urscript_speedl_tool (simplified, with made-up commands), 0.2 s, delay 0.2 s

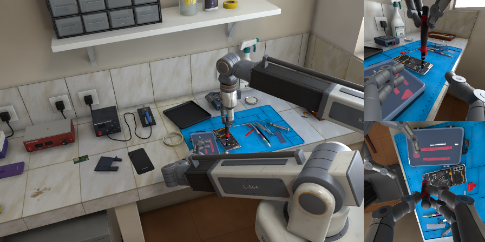R 127 749 1009, 1 100 0, -13 0 99, 6, tips 0 -13 145, 12 12 146, -12 9 146. L 76 831 950, 65 22 73, 75 0 -66, 69, tips 0 44 145, 12 -42 147, -12 -43 147. Camera 896, -4 59 81, 100 7 0

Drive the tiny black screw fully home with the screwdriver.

right: speedl(in_tool([0.000, 0.007, -0.004, 0.03, 0.00, -2.18]), a=5)
right: rq_move(255)
right: set_thumb([0.000, 0.000, 0.000])
right: set_index([0.000, 0.000, 0.000])
right: set_middle([0.000, 0.000, 0.000])
left: speedl(in_tool([0.000, 0.000, 0.000, 0.00, 0.00, 0.00]), a=5)
left: rq_move(114)
left: set_thumb([0.000, 0.000, 0.000])
left: set_index([0.000, 0.000, 0.000])
left: set_middle([0.000, 0.000, 0.000])
